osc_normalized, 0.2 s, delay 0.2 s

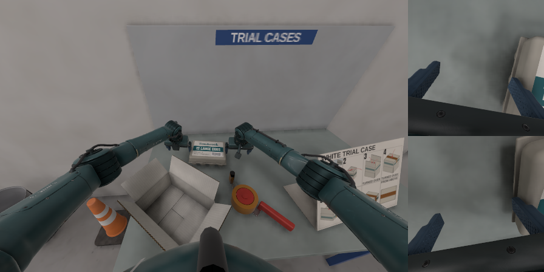R 667 -159 70, 35 -6 -93, 5 100 -4, 108. L 676 166 70, 37 3 -93, -2 -100 -4, 108. Base. Camera 117 4 607, 79 3 -62, 4 -100 0

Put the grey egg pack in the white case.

[0.004, -0.002, 0.227, 0.000, 0.000, 0.000, -1.00, 0.002, -0.003, 0.224, 0.000, 0.000, 0.000, -1.00, 0.000, 0.000, 0.000]
